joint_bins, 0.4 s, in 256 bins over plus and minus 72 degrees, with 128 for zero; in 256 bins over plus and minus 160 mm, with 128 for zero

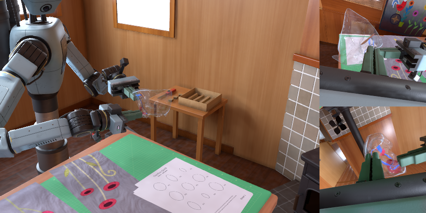R joints -42 47 33 131 -76 23 142, 377 -352 165, 87 47 -12, -45 88 16, 2. L joints 35 -9 -61 99 -161 36 9, 374 -286 203, 37 -92 -8, -93 -38 -1, 2. Torso joints 309. Camera 311 -1371 661, 13 90 -42, 99 -13 1

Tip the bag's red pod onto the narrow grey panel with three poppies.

127 118 133 126 136 138 116 0 126 127 126 127 127 127 128 5 128
